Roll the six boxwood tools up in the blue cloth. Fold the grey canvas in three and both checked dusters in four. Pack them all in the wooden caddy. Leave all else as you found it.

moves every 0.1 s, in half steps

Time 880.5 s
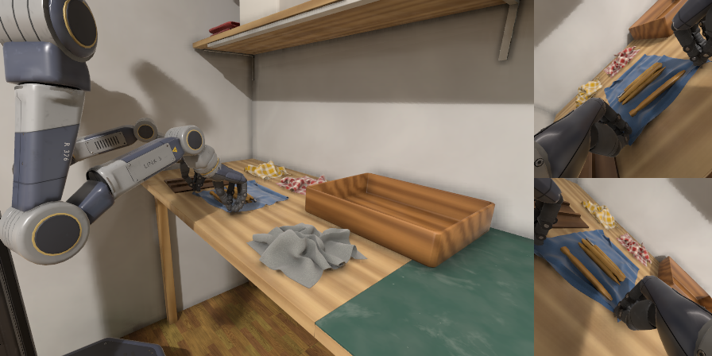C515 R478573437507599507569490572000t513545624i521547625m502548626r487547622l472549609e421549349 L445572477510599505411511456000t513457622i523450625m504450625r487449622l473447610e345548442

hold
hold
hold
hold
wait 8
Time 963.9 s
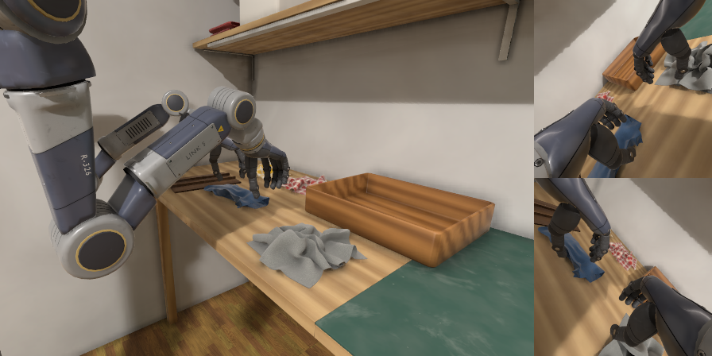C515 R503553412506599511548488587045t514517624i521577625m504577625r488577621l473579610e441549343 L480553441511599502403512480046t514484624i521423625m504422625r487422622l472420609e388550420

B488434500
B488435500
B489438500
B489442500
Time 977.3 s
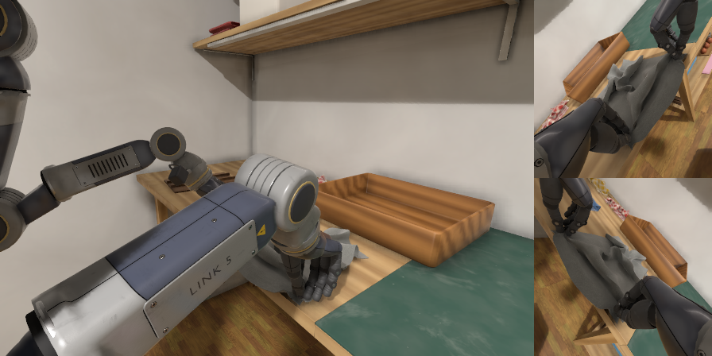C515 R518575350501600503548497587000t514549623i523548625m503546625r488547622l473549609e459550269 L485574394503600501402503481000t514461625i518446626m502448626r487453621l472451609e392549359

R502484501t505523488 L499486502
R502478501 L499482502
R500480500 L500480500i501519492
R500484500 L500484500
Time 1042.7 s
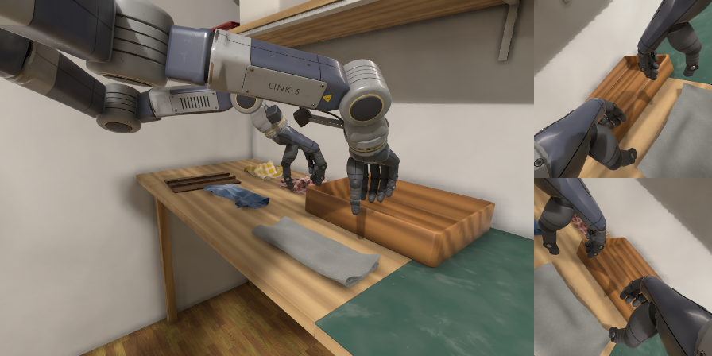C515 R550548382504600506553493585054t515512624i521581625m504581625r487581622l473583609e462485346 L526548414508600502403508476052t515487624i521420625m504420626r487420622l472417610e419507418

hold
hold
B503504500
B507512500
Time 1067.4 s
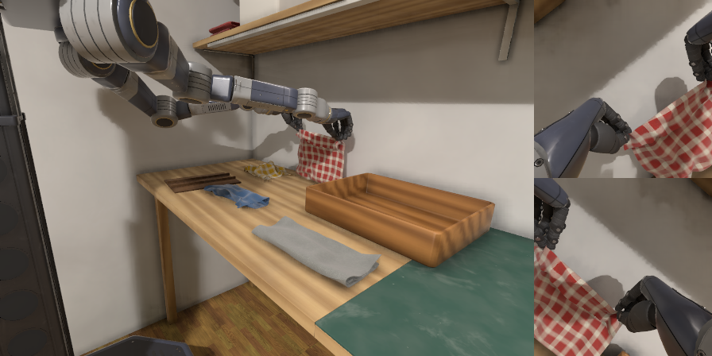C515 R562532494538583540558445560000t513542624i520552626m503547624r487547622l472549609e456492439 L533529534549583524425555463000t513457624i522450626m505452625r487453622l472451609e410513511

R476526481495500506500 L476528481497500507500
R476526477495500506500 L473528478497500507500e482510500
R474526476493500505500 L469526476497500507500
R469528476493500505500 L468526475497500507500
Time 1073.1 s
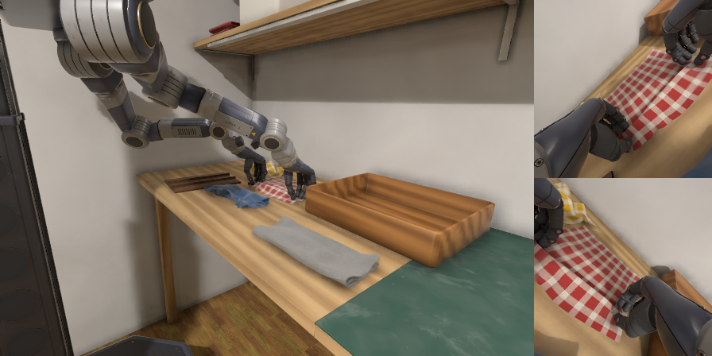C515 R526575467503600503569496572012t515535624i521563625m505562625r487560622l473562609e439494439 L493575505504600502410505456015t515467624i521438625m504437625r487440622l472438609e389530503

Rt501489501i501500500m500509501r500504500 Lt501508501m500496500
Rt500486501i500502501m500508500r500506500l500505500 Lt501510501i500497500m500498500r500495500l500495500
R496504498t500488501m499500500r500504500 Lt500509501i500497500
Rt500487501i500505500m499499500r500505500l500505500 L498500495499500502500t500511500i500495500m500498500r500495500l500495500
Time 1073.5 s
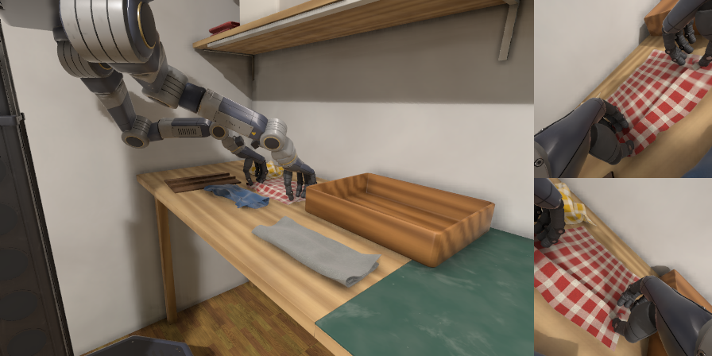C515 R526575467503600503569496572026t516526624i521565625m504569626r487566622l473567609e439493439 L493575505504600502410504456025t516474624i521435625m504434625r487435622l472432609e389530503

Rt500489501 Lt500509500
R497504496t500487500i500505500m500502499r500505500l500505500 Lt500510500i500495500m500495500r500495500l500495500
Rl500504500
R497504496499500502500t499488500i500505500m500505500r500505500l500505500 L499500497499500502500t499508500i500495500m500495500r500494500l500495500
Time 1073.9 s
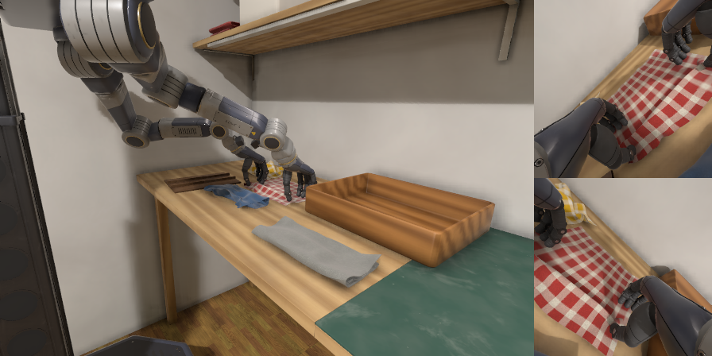C515 R526575467502600502569497572038t516517624i521570625m504570625r487571622l473573609e439493439 L493575505503600501410503456038t516482624i521430625m504429625r487429622l472427609e389530503

Rt499492500r500504500l500504500
R496504498t499491500i500506500m500505500r500505500l500505500 L499500497t499507500i500495500m500495500r500495500l500495500
Rt499494500i500504500r500504500l500504500 Lt499504501
Rt499493500i500505500m500505500r500505500l500505500 L497500496t499505501i500495500m500495500r500495500l500495500
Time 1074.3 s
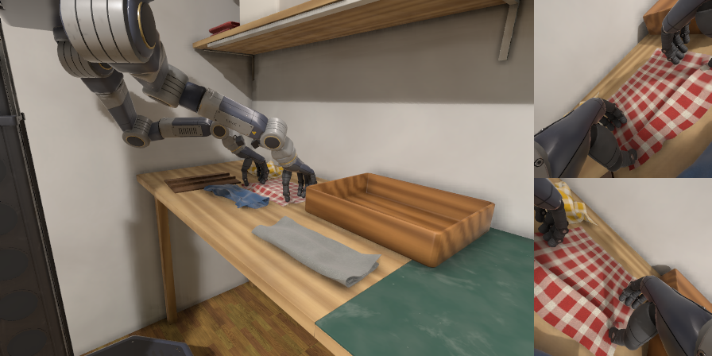C515 R526575467502600502570498572049t515511624i521576625m504575625r487576622l473578609e439493439 L492575505502600501410503456049t515488624i521424625m504424625r487424622l472422610e390529503

hold
Rt499493500i500505500m500506500r500505500l500505500 Lt500506500i500495500m500495500r500494500l500495500
R497502496500498500500t499495501m500504500 Lt500505500r500496500
Rt499493500i500505500m500505500r500506500l500503500 Lt500506499i500495500m500495500r500495500l501495500
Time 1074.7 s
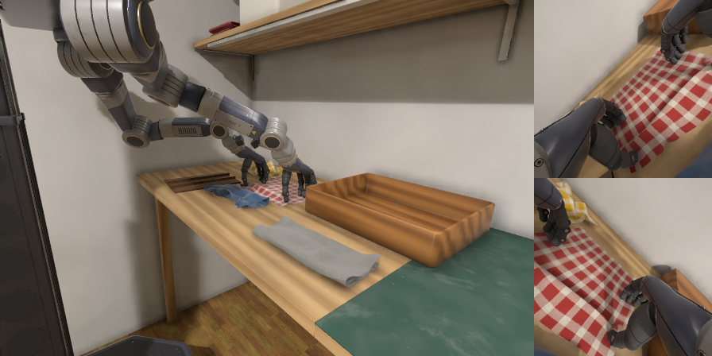C515 R526575467501600501569498572058t515507624i521581625m504581625r487581622l473583609e439493439 L492575505502600501410502456056t515491625i521420625m504419625r487418622l472417610e389530503

Rt499495500r500504500l500503500 L497500496499502502500t499505499i500496500m500496500
R499504497500500500500t499496500l500503500
Rt499498500i500501500
Rt499500501 Lt500499500
Ri500499500r500498500l500497500 Lt500496501
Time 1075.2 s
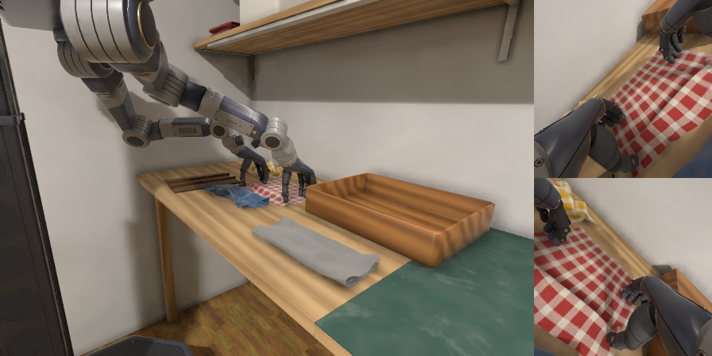C515 R526575467501600501570499572064t515505624i521584625m504584625r487585622l473587609e439493439 L492575504501600500410501456064t515495624i521416625m504416625r487416622l473414610e389529503

Rt500507500i500497500m500498500r500493500l500493500
Rt500512500i500494500m500497500
Rt501517499i500492500m500496500 Lt500498500
Rt500502500i500503500m500502500r500506500l500504500 Lt500498500
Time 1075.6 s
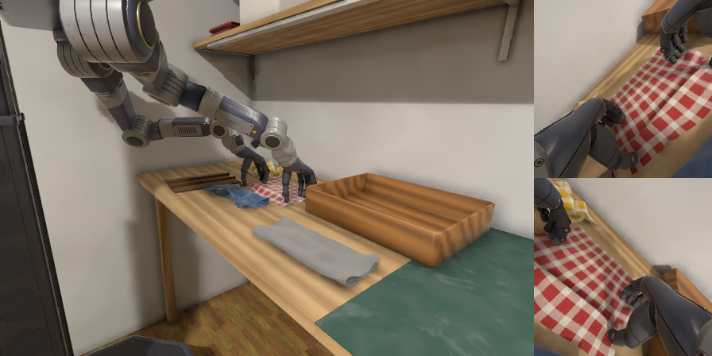C515 R526575466501600501570499572053t515512625i521578625m504581625r487578622l473580609e439492439 L492575504502600500410502456061t515492624i521416625m504416625r487416622l473414610e389529503

hold
Rt499494500
Rt500494500l500503500
Rt500494500
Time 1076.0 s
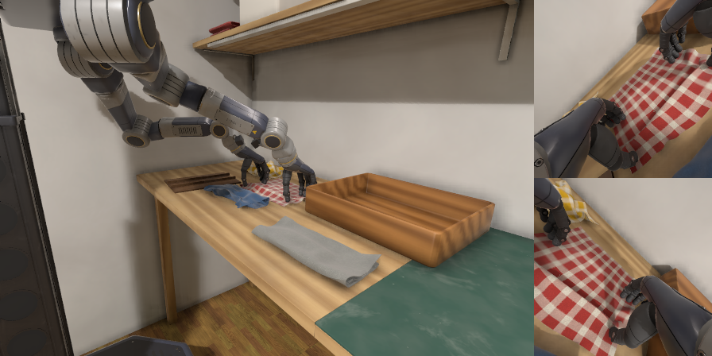C515 R526575467501600501570499572057t515512624i521584625m504584625r487585622l473585609e439493439 L492575504502600500410501456060t515491624i521416625m504416625r487416622l473414610e389529503

Rt500494500 Lt500499500
hold
Rt500496500 Lt500499500
hold
R496502498t500496500i500501500m500501500 Lt500498500
R495496496e499494502 L496494498502498501500
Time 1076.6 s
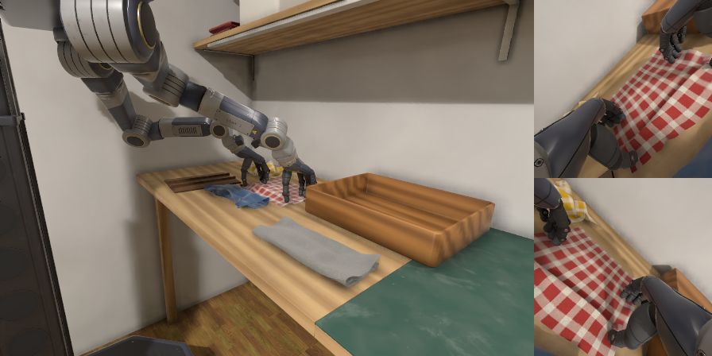C515 R526575467501600501570499572061t515508624i521584625m504584625r487585622l473587609e439493439 L492575504502600500410501456060t515491624i521416625m504416625r487416622l473414610e389529503

R496490494t500497500 L495488497
R497486492501502498500t500499500 L495486497500498500500t500500499
R495484493500504500500t500505500i500496500m500496500r500496500l500496500 L492488498500498500500t500496500i500505500m500504500r500504500l500503500
R495488491t500513500i500488500m500488500r500488500l500488500 L492492498500496500500t500488500i500513500m500512500r500512500l500511500
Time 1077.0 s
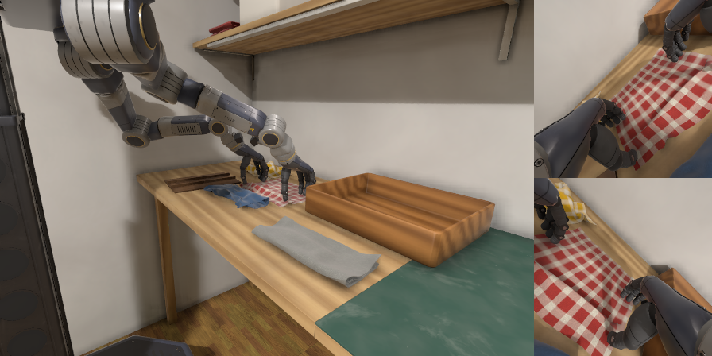C515 R525573465501600501570499571064t515505624i521585625m504585625r487585622l473587609e438490440 L491573504501600500411501455058t515489624i521416625m504416625r487416622l473414610e389529504

R494494490502502501500t500513500i500488500m500488500r500488500 L493498497m500512500r500512500
R495498488500504500500t500512500i500495500m500495500r500495500l500497500 L493500497500498500500t500498500i500501500m500501500r500505500l500505499
R493500488500504500500t500503500i500497500m500497500r500497500l500498500 L492500498500496500500t501490498i500504499m500502499r500504500l500504499
R493500488t500503500 L492498498500496500500t500501500i500500501m500501500
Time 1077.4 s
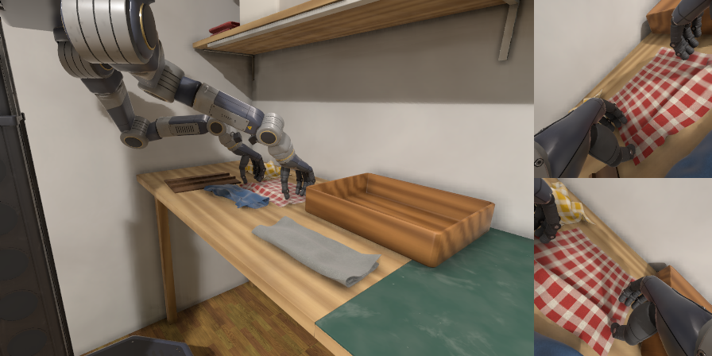C515 R524572463501600501572499569039t515520624i521574625m504574625r487574622l473577610e436490439 L489572504501600500412501452039t515479624i521425625m504424625r487426622l473424609e387530503

R493500488500504500500t501500500m500499500 L493498497500496500500t500491498i500507499m500505499
R493498488t501508498i500495499m500497499 L495500497t499501501i500501501m500502501
R494498490499502502500t500502500i500499500m500499500 L495500497t500495499i500503499m500501500
Rt500507499i500496499m500498499 L495500497499498502500t501488498i500507499m500503500
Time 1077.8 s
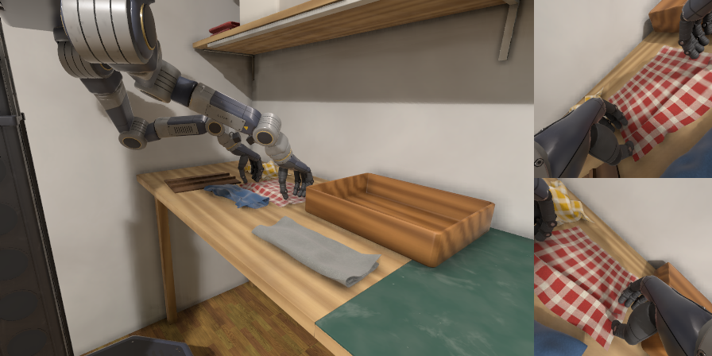C515 R523572461501600501574499568033t516523624i521570625m504572625r487573622l473575609e434490439 L488572504501600500413501451030t515474624i521430625m504428625r487429622l473427609e387531502

R498500495t499497501i500502500m500501500 L496500498t500502501i499500500m500502500
R498504495499502502500 L500504500498500504500i500498500
R499510497496502505500i500503501m500501501 L501506498497500505500i500496501
R502514501496500505500 L501508498497500505500
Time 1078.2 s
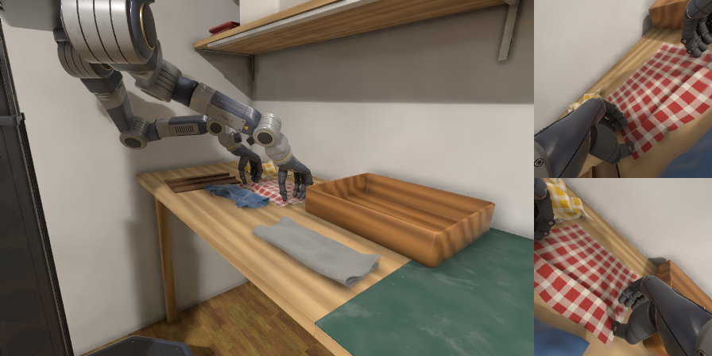C515 R522573461499600499574502567035t515522624i521571625m504572625r487573622l473575609e435489439 L487573504498600499413498450030t515475625i521430625m504430625r487429622l473427609e388531502

R502514501496500505500 L501508498497500505500
R500508496
L499500497
hold
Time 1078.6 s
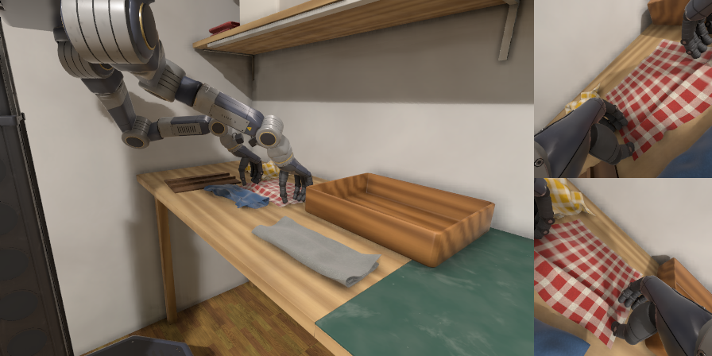C515 R522575461497600497574505567035t515522624i521572626m504572625r487573622l473575609e437489440 L488575504496600497413495450031t515476625i521430625m504430625r487429622l473427609e389530503

R499502497
Rt500496500i500504500m500505500r500504500l500503500 Lt500504500i500497500m500497500r500497500l500498500
R501502498t500488500i500514499m501515500r500512500l500511500 L501500498t500512500i500488500m500488500r500489500l500492500
R502502501t500480500i500526499m501523500r500518500l500516499e508496502 L503500499t500520500i500480500m500480500r500483500l500481499
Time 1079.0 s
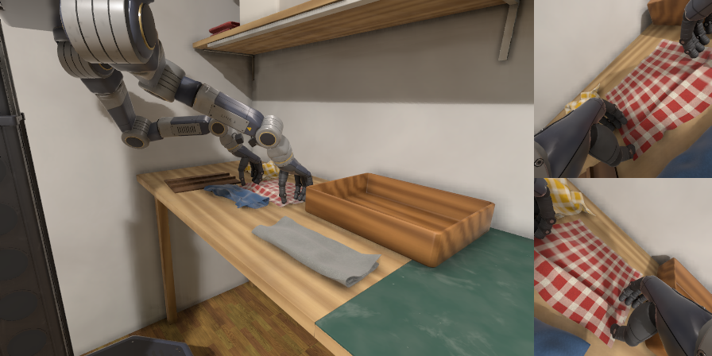C515 R522575461497600497574504567050t515515624i521580625m504579625r487580622l472582610e437489440 L488575504496600497413495450044t515483625i521424626m504423625r487423622l473422609e389530503

R504502502t500475500i499535497m501531499r500520501l500519496e508496502 L504500500t500525499i500472499m500477500r500476500l499477496
R504502502t501481500i499530495m501536496r500522499l500515495e506498501 L506500501t500523499i500470496m500470498r501482500l499480494
R504502502t501486499i500508499m500531495l500511495e511502501 L505500503m500473497r501487499
R504502502m500520495l500507496e511502501 L505502503t500507499i500495499m500478497r500491499
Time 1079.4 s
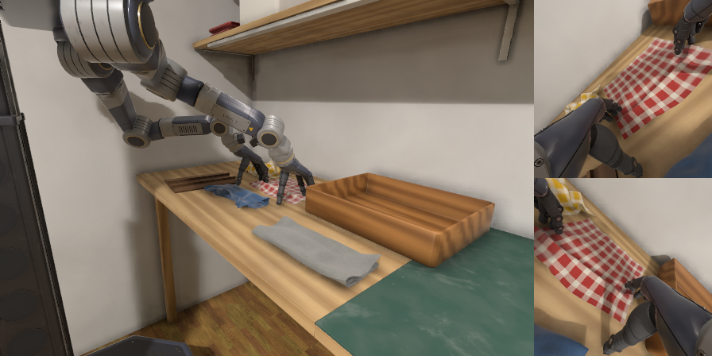C515 R523575462497600497574505567096t515491624i521610623m505619621r487604622l472601604e438489440 L489575505496600498413495450096t515509624i521391622m504390623r488400622l472398603e390530503

R505500503t500497499i501493503m499500501e506500501 L505500503501500498500i500503502
R505498503503500499500m499487504e506498501 L504498500i500505503m500496500
R504500502i500497501m499484505 L504498500m500507502
R504500502i500498501 L505498503m500512503
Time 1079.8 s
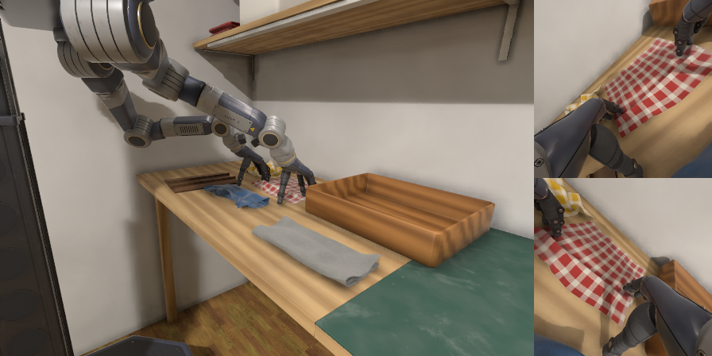C515 R524575463497600498574503567096t515489623i521604625m504610624r487605621l473600604e439489440 L490575506497600498413496450096t515510624i521396625m504387624r487396621l472398603e390529503

R505500503i500499500m500492502 L507498503m500511502
R505502503i500501500m500493501 L508498502m500507501
R505502503 L506500501m500505501
R504502502500498500500m500496501 L506500501501500498500m500504501
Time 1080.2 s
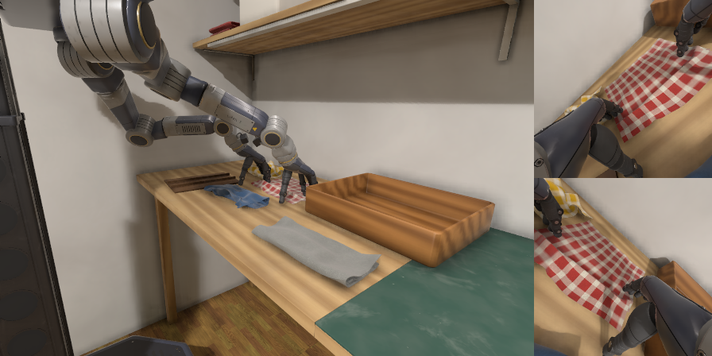C515 R526575464498600498574503567096t515489623i521602625m504604625r487605621l473600604e440489440 L492575507497600498413496450096t515510624i521396625m504396625r487396621l472398603e392529504

R504502502 L506500501e506494505
R505502503500500500500 L506500501
R505502503m501500501 L505500503
R505504503m501502500 L505500503m500499500
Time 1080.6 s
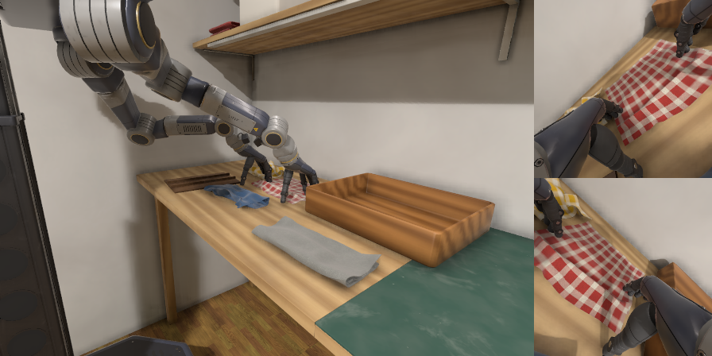C515 R527574465499600499574502567096t515489623i521603625m504601626r487605621l473600604e441489440 L493575507498600498413497450096t515510624i521396625m504399626r487396621l472398603e393528505

R504504502 L506500501
R504504502m501504500 L506500501m500498500
R504502500 L504500502m500498500
R503502499500500500500m500504500 L504500502m500497500
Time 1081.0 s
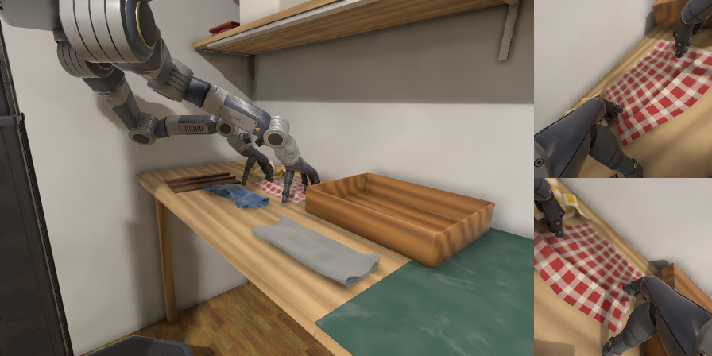C515 R528575466499600499574502567096t515489623i521603625m505604626r487605621l473601604e442489440 L494575508498600498413497450096t515510624i521396625m504397625r487396621l472398603e394527505

R502504501
L503500499
R501502498m500502500
hold
hold
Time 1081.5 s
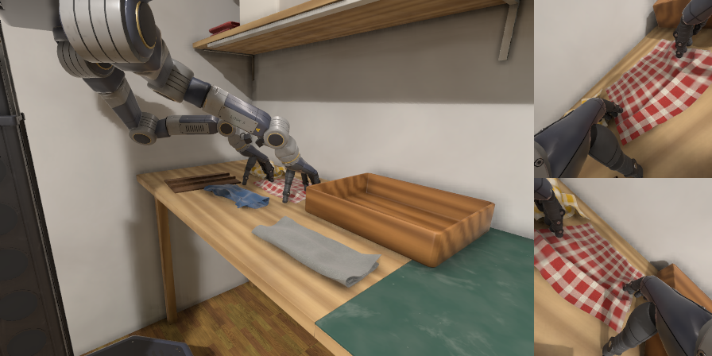C515 R528575466499600499574501567096t515489623i521603625m504606625r487605621l473601604e442490440 L495575509498600498413497450096t515510624i521396625m504396625r487396621l472398603e394527505

R498494499t500505501i500497500m500496500r500495500l499499501 L501494498t500496501i500505501m500503500r500505500l501501501
R498488499499500502500i500496500m500495500r500494500 L501486498m500504500
R500484500i500497500 L503482499m500504500
R501484498t499506500i500497499m500492500r500494500l500496502 L502484501t500495501m500499500r500504500l500505503
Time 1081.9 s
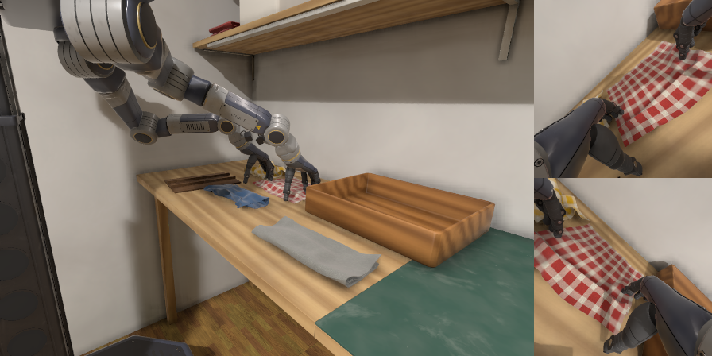C515 R528573467499600498574502567090t516494624i521596627m504602625r487600621l472600605e442488440 L495573509498600498413497450091t515506624i521401626m504399625r487400621l472399604e395526505

Rt499512500i500496498m500488500r500487500l500491504 L502490501t500486502i500506501m500502500r500504500
R501496498t500512500m500488500r500487500l500491504 L502496501t500494500i500506500m500507500r500507500l500505502
R502498501t500511500i500493499m500488500r500487500l500489503 L504500500t500492499i500510499m500512500r500512500l500508503
Rt500510500i500488500m500489500r500494500l500490501 L506498501t500496499i500507499m500512500r500513500
